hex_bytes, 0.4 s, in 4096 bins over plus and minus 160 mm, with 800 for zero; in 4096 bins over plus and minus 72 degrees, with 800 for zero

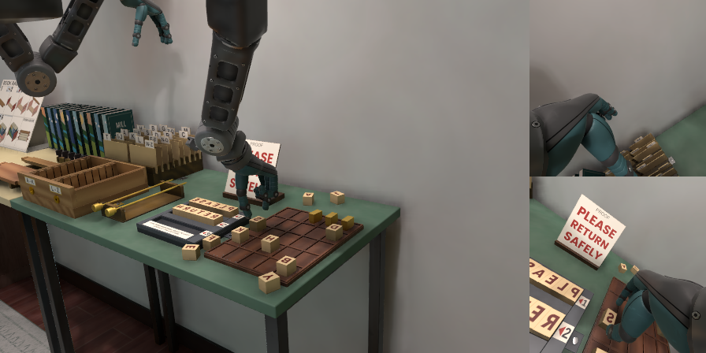R -39 377 945, 1 100 0, 68 0 73, 23, tips 15 20 124, 15 74 126, 6 43 74, -10 41 65. L -320 24 1380, 0 100 0, -63 0 -78, 96, tips 15 12 123, 21 -106 124, 4 -106 125, -13 -107 122. Camera 1235, -2 31 95, 100 6 0

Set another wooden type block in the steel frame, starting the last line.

8027F78D9800800800C5880081B8008017DA800800800800800800800800800800800800800000800800800800800800800800800800800800
